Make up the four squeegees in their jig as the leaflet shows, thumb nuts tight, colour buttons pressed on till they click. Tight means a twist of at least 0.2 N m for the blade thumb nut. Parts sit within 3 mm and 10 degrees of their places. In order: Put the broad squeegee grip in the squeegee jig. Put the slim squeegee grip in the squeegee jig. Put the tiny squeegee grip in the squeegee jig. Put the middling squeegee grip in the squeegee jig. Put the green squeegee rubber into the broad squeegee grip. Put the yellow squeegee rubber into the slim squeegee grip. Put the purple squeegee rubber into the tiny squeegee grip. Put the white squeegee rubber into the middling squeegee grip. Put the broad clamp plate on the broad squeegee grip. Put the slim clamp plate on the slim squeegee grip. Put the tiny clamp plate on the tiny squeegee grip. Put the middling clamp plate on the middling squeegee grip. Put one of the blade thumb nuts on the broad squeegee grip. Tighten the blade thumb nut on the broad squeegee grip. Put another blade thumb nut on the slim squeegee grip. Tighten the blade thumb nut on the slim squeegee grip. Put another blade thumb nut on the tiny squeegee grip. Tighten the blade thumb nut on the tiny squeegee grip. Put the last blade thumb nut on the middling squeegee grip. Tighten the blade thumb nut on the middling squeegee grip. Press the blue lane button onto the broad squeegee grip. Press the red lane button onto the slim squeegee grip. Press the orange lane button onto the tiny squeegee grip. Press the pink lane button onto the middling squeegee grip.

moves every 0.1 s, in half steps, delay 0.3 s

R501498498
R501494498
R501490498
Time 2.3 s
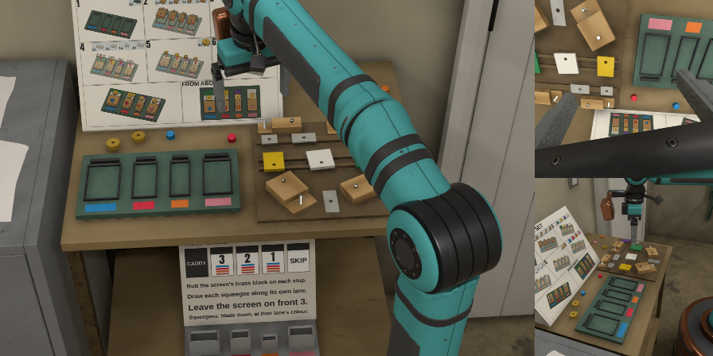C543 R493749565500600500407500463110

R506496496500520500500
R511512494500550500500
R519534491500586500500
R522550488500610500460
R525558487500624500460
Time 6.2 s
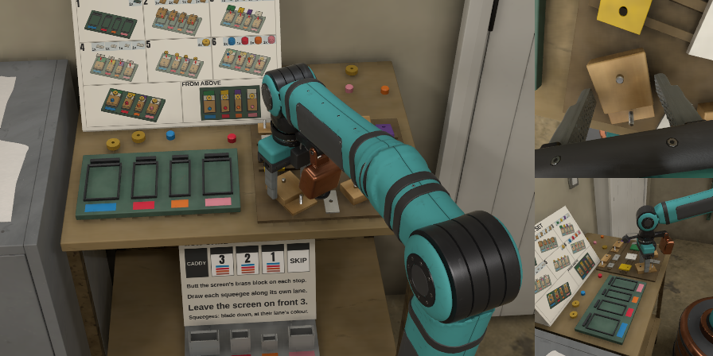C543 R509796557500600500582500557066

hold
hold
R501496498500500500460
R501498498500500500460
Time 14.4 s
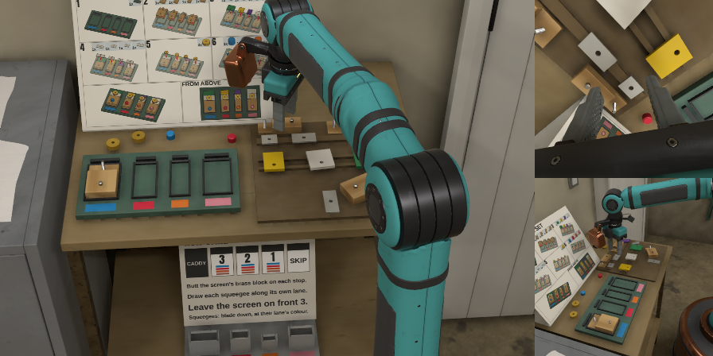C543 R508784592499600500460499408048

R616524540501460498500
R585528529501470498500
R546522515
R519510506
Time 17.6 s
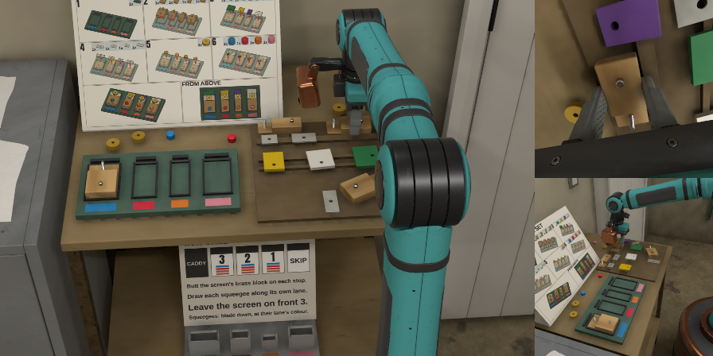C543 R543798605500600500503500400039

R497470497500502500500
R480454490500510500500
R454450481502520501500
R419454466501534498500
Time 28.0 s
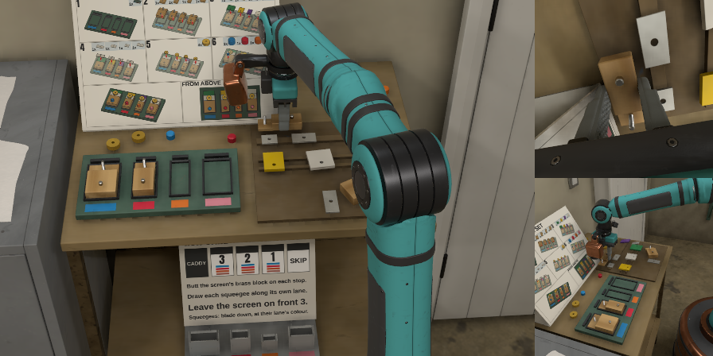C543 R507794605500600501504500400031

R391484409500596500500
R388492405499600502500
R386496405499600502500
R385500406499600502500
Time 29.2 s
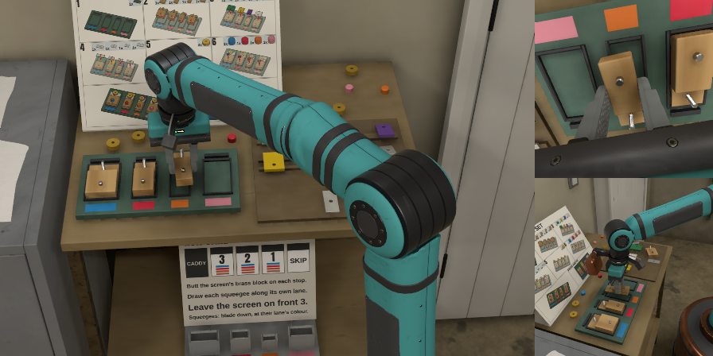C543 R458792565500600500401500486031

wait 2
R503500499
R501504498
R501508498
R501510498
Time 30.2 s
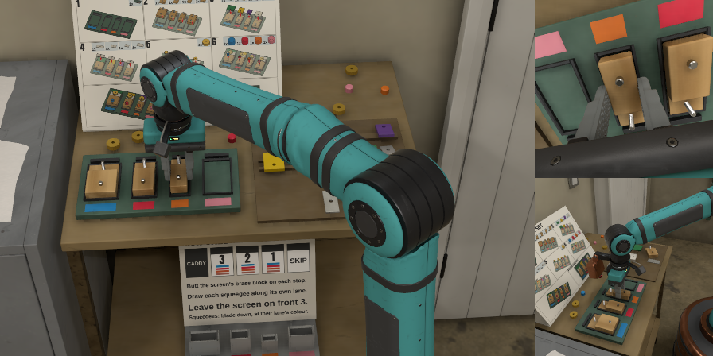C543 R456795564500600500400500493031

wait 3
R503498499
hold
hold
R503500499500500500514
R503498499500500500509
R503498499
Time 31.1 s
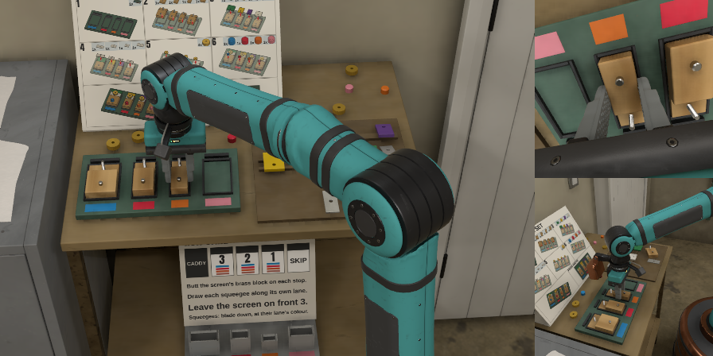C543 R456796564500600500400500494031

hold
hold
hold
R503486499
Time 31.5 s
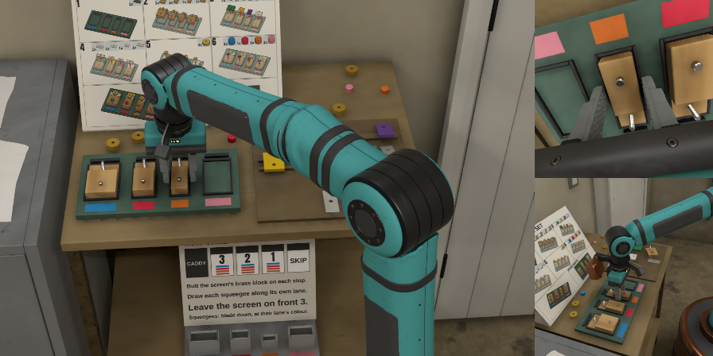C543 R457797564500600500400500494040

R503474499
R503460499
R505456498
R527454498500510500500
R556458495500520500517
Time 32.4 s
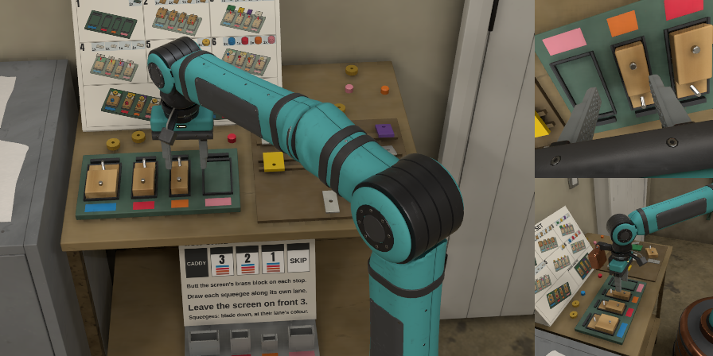C543 R462787563500600500400500501057

R648492488501552498500
R648498488501554498500
R647500490501554498500
R647502490501554498500
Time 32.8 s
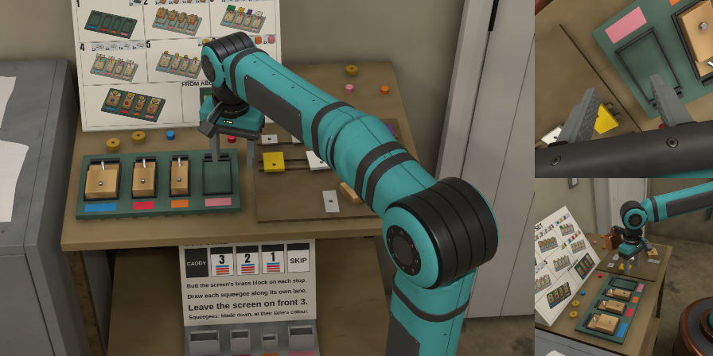C543 R486784562499600500405499530057

R647506490501552498500
R647510490501552498500
R647514490499552497500
R641520490499550497500
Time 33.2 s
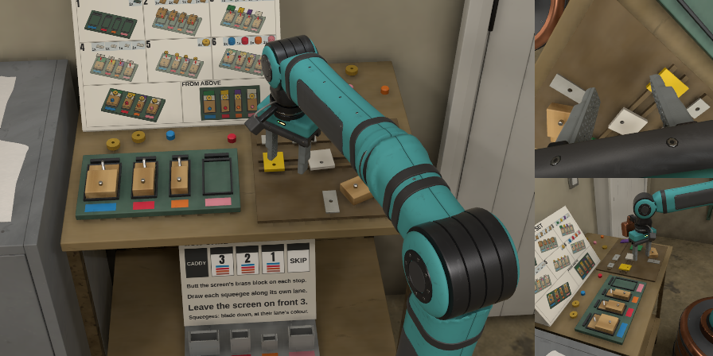C543 R511784560499600500419499559057

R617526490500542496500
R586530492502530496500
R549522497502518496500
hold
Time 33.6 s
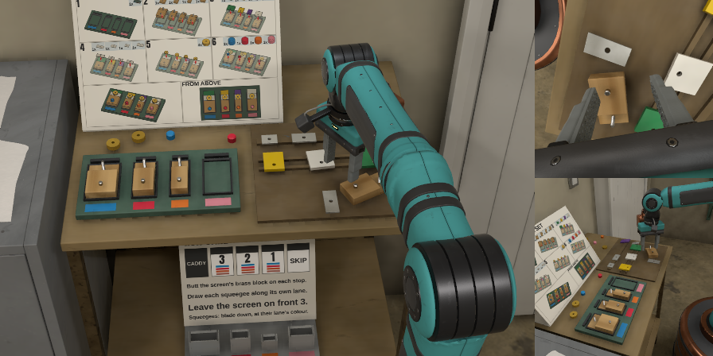C543 R536787559498600500441499581057

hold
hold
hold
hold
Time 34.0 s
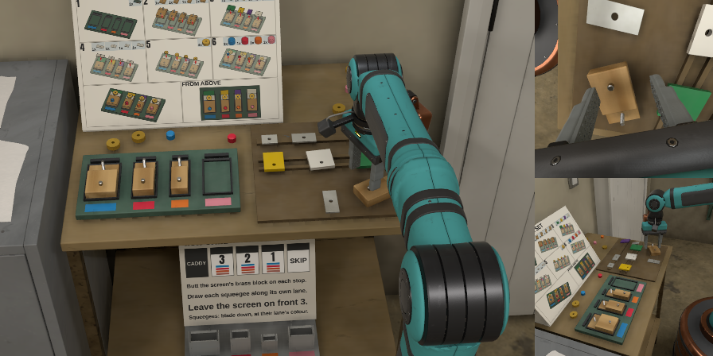C543 R545791558500600500450500587057

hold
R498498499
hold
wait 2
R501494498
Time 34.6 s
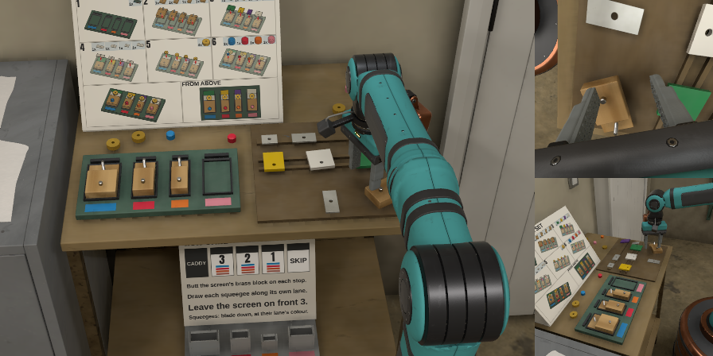C543 R545791558500600500450500587057

R504490495
R525490493499498502500
R547496487499496502500
R562506487500496500500
R560514486
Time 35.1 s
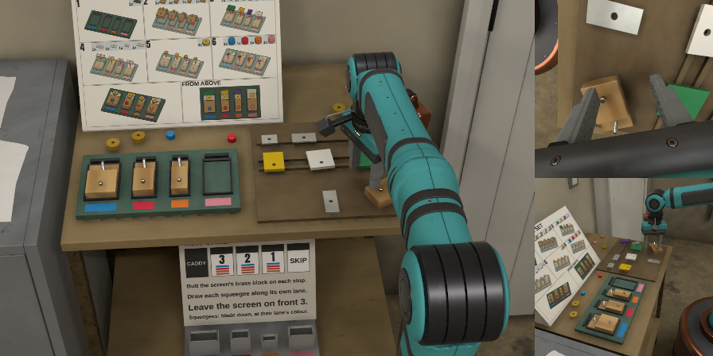C543 R545790558500600500450500587057

R541516491501498498500
R519518495
R505518498
R501520498
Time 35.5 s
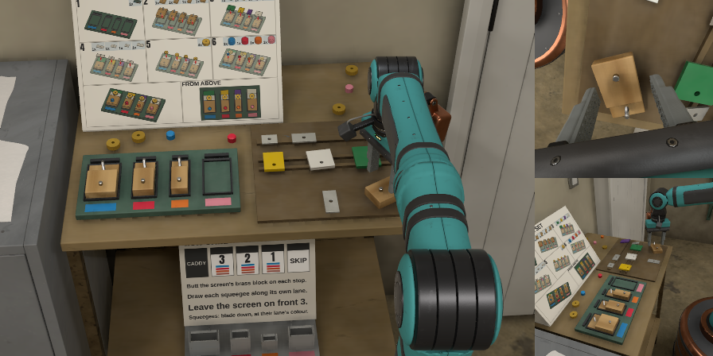C543 R555791556500600500448500586057

R501520498
R499520497
R499516497
R499512497
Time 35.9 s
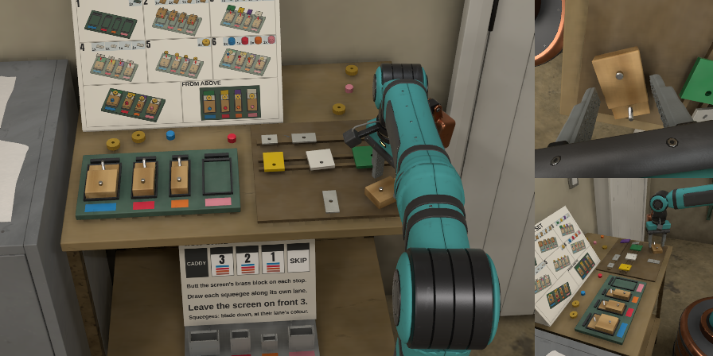C543 R556795556500600500448500585057

R501506498
hold
hold
R501498498500500500460
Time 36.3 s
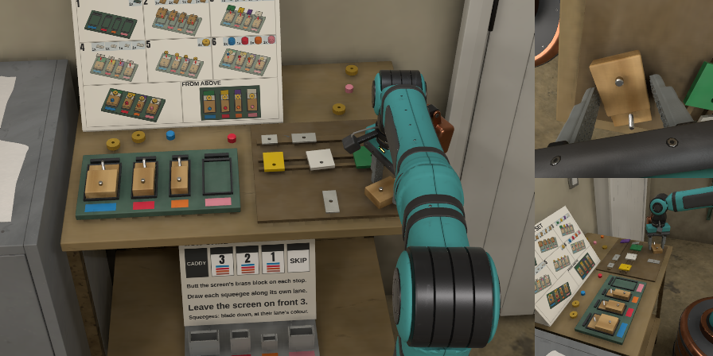C543 R556798556500600500448500585057

R501498498500500500460
R501498498500500500460
R499498497500500500490
R499498497500500500490
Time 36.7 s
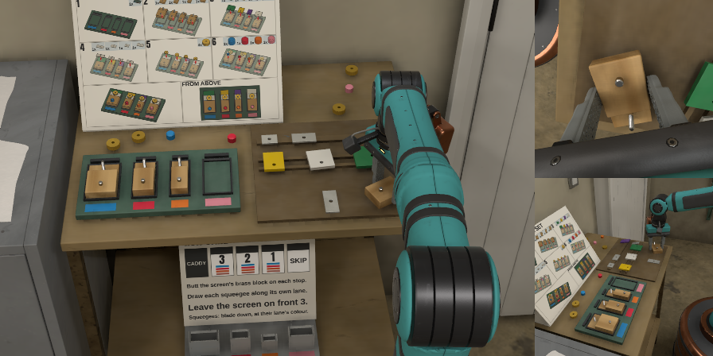C543 R556798556500600500448500585048

R499498497500500500490
hold
R501498498
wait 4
R501492498
R496486498500498500500
R473472502500490500500
R442462504500478500500
R400458510500462500500
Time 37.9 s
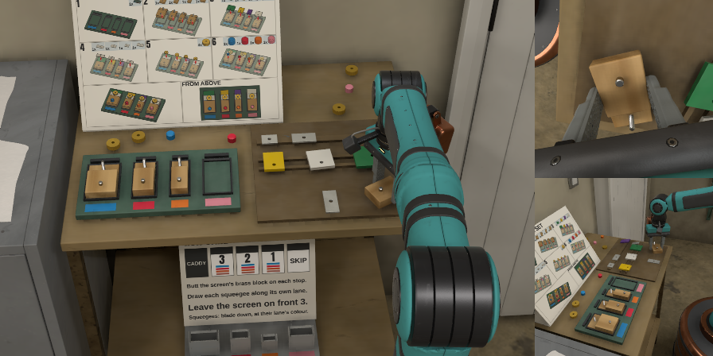C543 R556798556500600500448500585048

R369462512500450500500
R349472515499442502500
R342478514499440502500
R342484516500440504500
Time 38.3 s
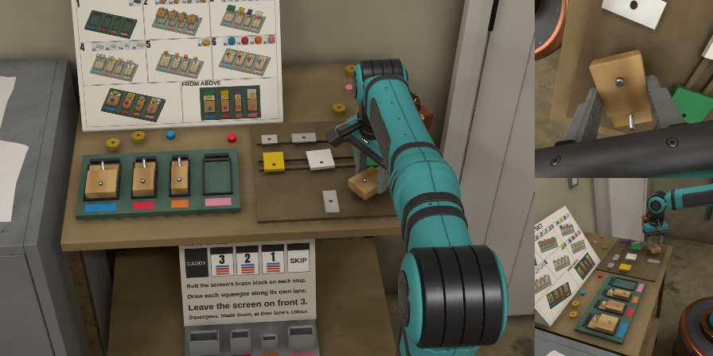C543 R545792557501600500436500577048

R342488516501440503500
R342494516501440503500
R342498514499440502500
R342504514498440504500
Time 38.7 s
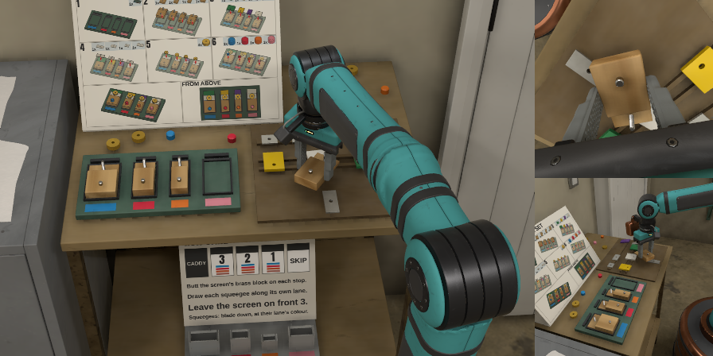C543 R518789560501600500413501549048

R347512514498442504500
R371522513499452502500
R405528510499464502500
R448522504501480503500
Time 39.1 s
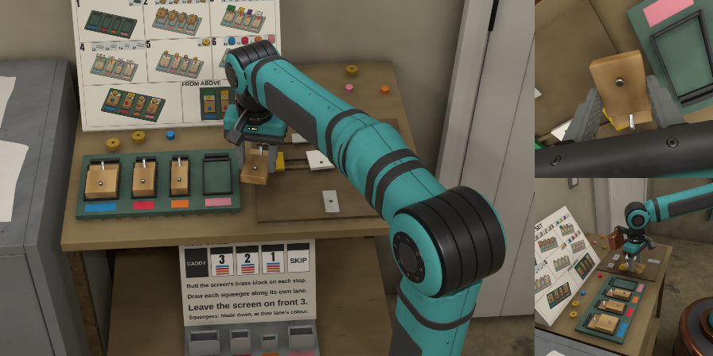C543 R491789563501600500401501515048

R478510500501490503500
R496502498
hold
hold
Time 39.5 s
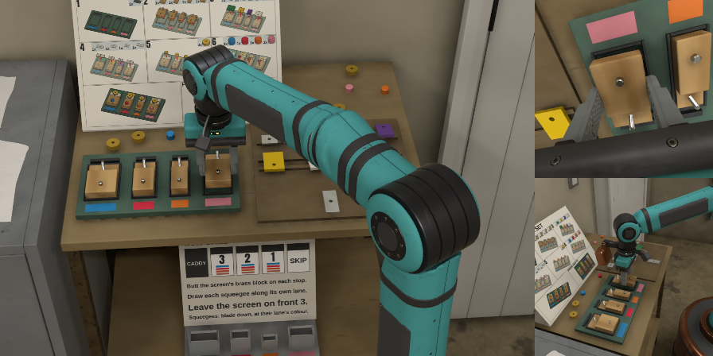C543 R475793565501600500400501495048

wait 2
R501500498
R501504498
R501508498
R501510498
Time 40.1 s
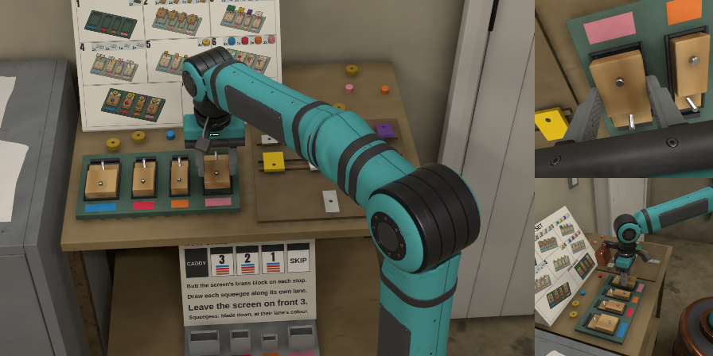C543 R475793565500600500400500494048

R503510499
R503510499
hold
hold
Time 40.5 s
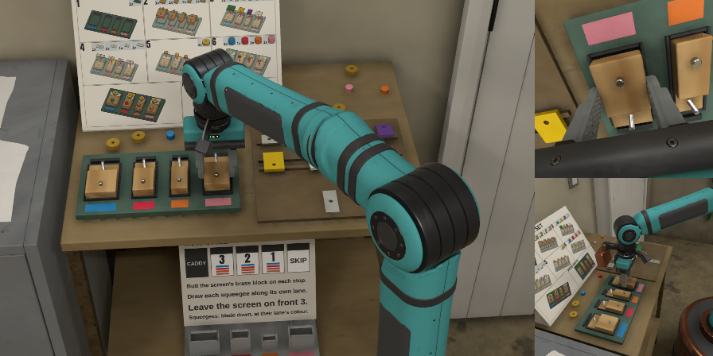C543 R474795565500600500400500494048

R501498498
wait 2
R501498498500500500514
R501498498500500500509
hold
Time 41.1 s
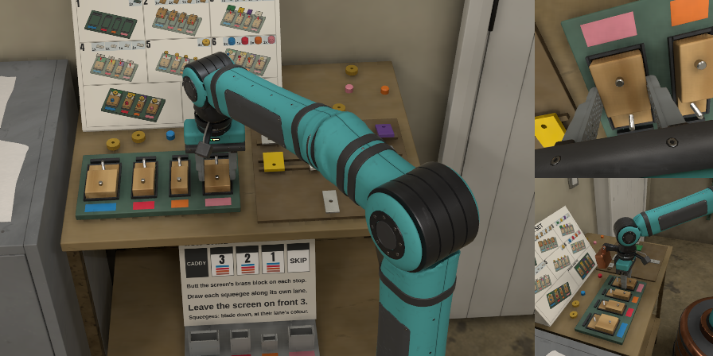C543 R475796565500600500400500494048

hold
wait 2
R501486498
R501474498
R503460499
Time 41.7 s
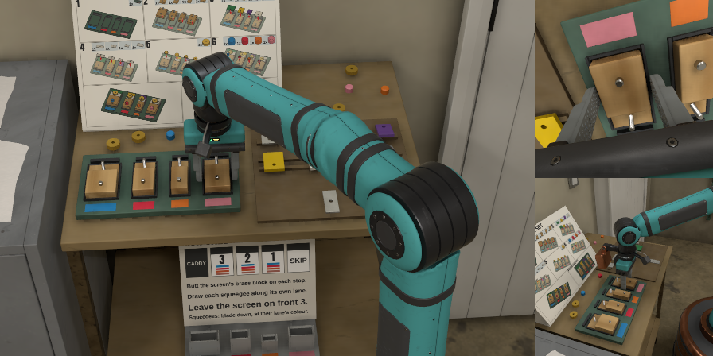C543 R474796565500600500400500494057

R506456500500498500500
R528456505500484500500
R556462511500466500509
R596470519500442500500
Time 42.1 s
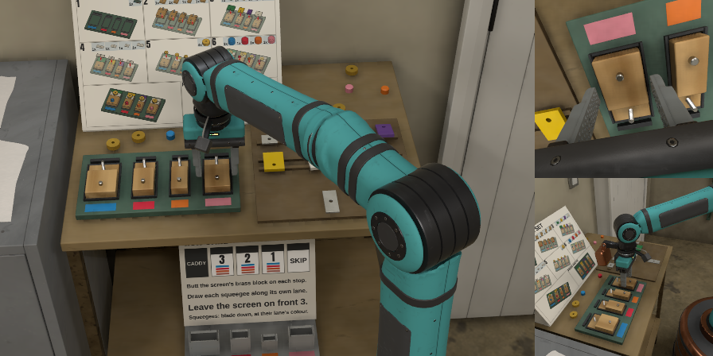C543 R475792565500600500400500494057

R624480524500426500500
R641488526500416500500
R644494528500414500500
R644498528501412498500
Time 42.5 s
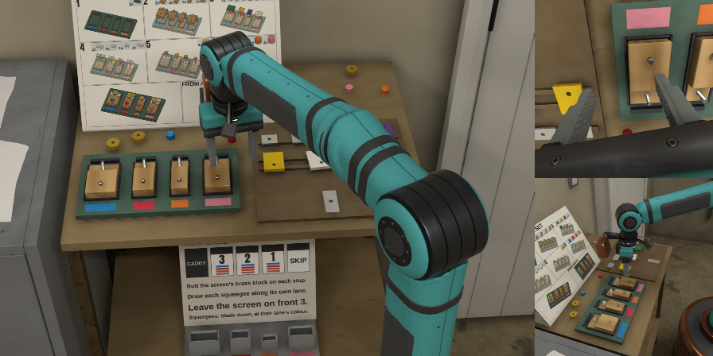C543 R485786567500600500404500471066

R644502528503412499500
R644506528503412499500
R644510528501412498500
R644516530501414498500
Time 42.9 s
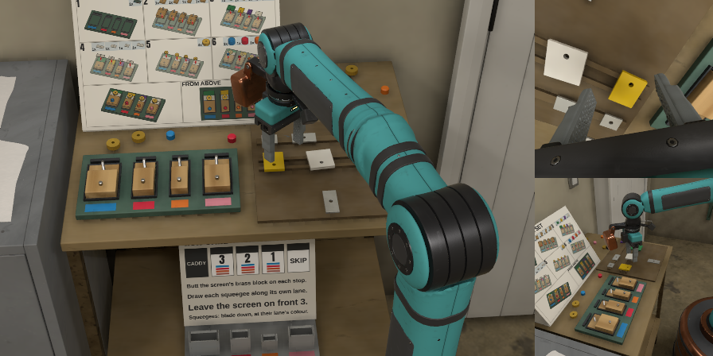C543 R510785572499600500432499427066

R640520528501416498500
R616528523501430498500
R586530517501448498500
R548522509501472498500
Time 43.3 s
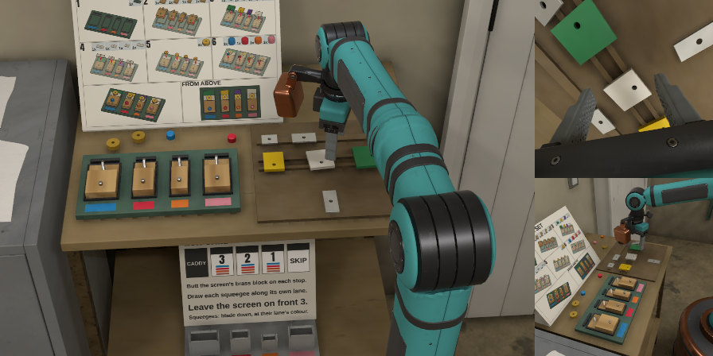C543 R532787577499600500472500404066

R523510503501488498500
hold
hold
R498498499
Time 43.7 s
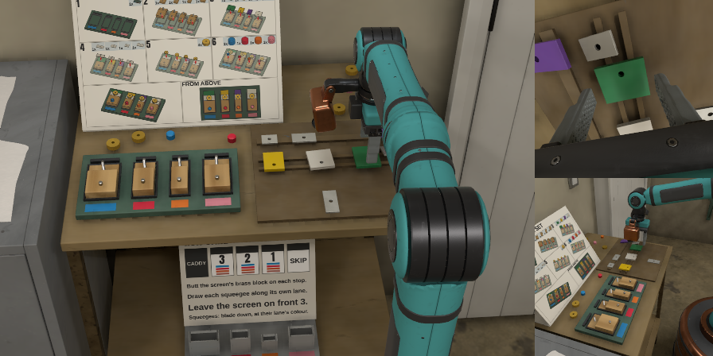C543 R549792580499600500508500400066

hold
hold
hold
R499498497
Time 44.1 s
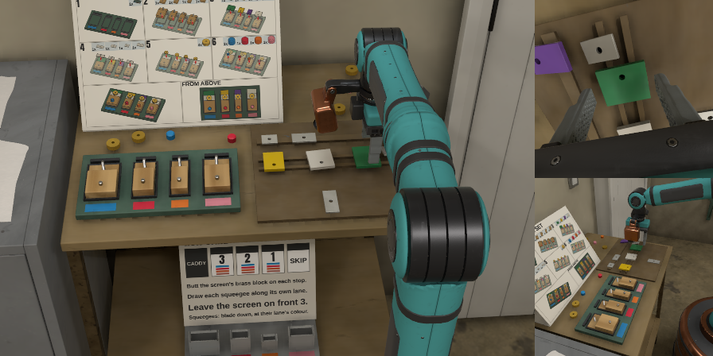C543 R549792580499600500509500400066

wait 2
R498508499
R498520499
R498526499
R499524497
R499518497
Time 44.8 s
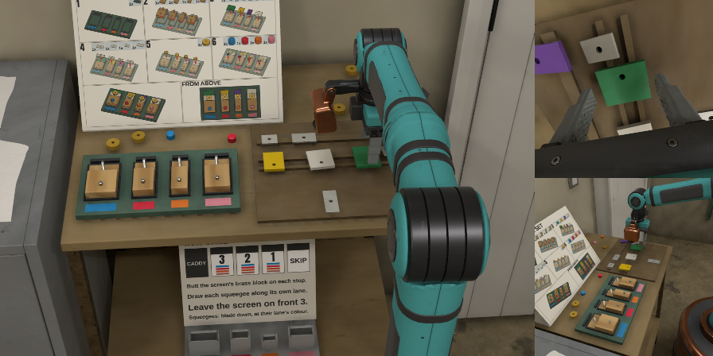C543 R549793581499600500509500400066

R499512497
R500506500
hold
hold
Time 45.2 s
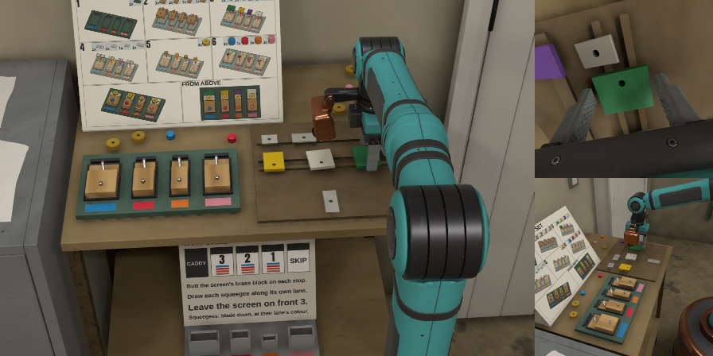C543 R549798581499600500509500400066

R499498497500498500460
R499498497500498500460
R499498497500500500460
R501498498501500498490
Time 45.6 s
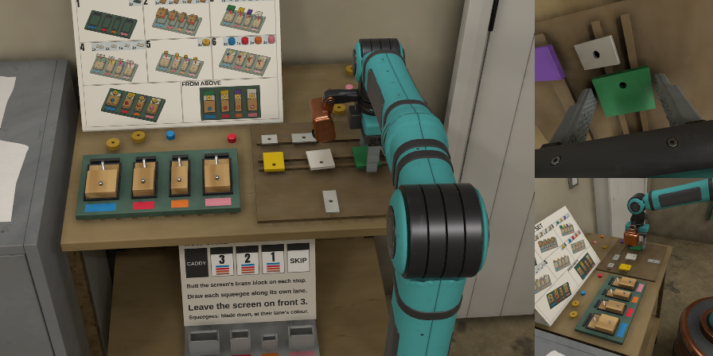C543 R549798581499600500509500400066

R501498498501500498490
R501498498500500500490
hold
hold
